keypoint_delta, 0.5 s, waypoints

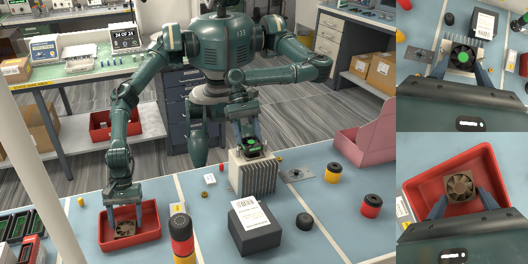R -263 730 604, 3 91 -41, -100 -1 -8, 72. L 138 571 805, 18 77 -61, -96 1 -27, 59. Base. Camera 756, -3 55 83, 100 5 0

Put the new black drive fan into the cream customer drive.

R506456504467502504532499500 L505510493502499501492501496 B500500500
